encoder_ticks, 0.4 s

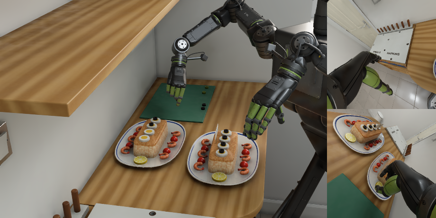R joints 62 114 -85 113 131 -45 -85, 283 -464 115, 14 -9 -99, 53 85 0, 18, tips 15 24 124, 15 69 125, 6 44 74, -10 40 66, -21 39 59. L joints 97 52 -67 125 74 -99 68, 431 178 317, 0 0 -100, -100 0 0, 96, tips 15 12 123, 21 -106 124, 4 -106 125, -13 -107 122, -28 -104 102. Torso joints 434. Base. Camera 1171 915 858, -46 -78 -43, -85 52 -4
2750,3344,1083,3333,3541,1533,1081,18,15,24,124,15,69,125,6,44,74,-10,40,66,-21,39,59,3147,2635,1285,3468,2889,922,2825,96,15,12,123,21,-106,124,4,-106,125,-13,-107,122,-28,-104,102,434,0,0,2048

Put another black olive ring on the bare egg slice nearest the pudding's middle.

2816,3467,961,3298,3616,1392,813,18,15,24,125,15,70,125,6,44,74,-10,40,66,-21,39,59,3148,2634,1286,3468,2890,921,2826,96,15,12,123,21,-106,124,4,-106,125,-13,-107,122,-28,-104,102,434,0,0,2048
